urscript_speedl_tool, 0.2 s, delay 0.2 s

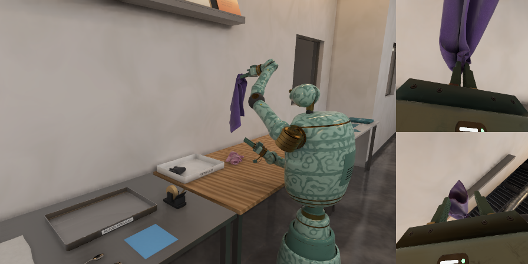R 325 433 1655, -81 -54 24, -23 -9 -97, 57. L 300 9 1724, -71 30 63, -66 0 -75, 7. Base. Camera 706, 0 22 98, 100 1 0

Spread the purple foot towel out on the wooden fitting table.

speedl(in_tool([-0.001, -0.011, 0.031, 0.03, 0.02, 0.11]), a=5) # right
rq_move(123) # right
speedl(in_tool([0.002, -0.016, 0.015, -0.30, -0.05, -0.07]), a=5) # left
rq_move(243) # left
set_base([0.000, 0.000, 0.00])
